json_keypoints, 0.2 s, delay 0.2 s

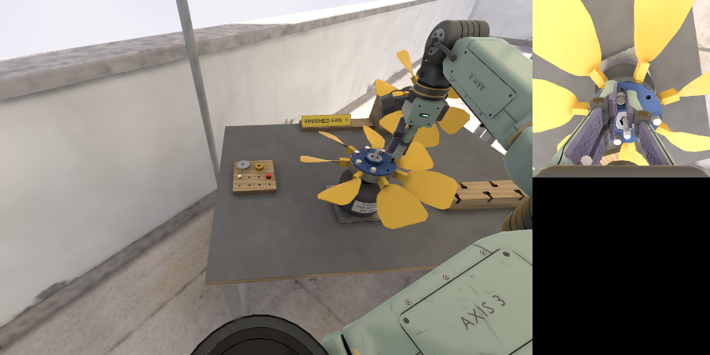R 673 -386 222, 0 0 -100, -92 39 0, 10. Base. Camera 238 -6 559, 72 -5 -69, -7 -100 0
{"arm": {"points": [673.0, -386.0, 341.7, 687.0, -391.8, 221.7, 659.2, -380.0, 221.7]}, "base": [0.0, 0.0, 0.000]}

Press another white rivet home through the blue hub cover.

{"arm": {"points": [673.1, -385.7, 331.0, 682.5, -389.5, 211.0, 663.9, -381.6, 211.0]}, "base": [0.1, -0.1, 0.000]}
